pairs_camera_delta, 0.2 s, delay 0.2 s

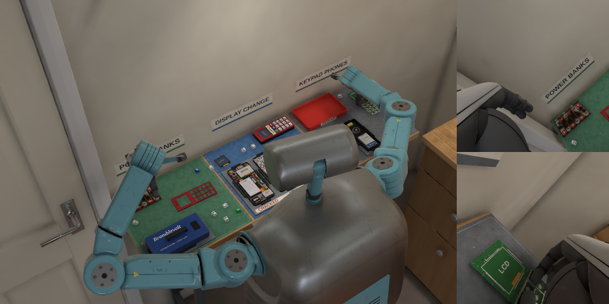R 512 -183 2223, 7 65 75, 82 -46 33, 5, tips 18 32 106, 18 61 108, 7 43 66. L -223 73 1599, 4 67 74, 53 61 -58, 96, tips 15 12 123, 21 -106 124, 4 -106 125. Base. Camera 1551, -4 -67 -74

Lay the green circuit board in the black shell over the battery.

R: position x=+0 y=-7 z=-8 grip=-5 thumb thumb_x=+0 thumb_y=+3 thumb_z=-2 index index_x=+0 index_y=-3 index_z=-2 middle middle_x=+0 middle_y=+1 middle_z=-1 | L: position x=+0 y=+0 z=+0
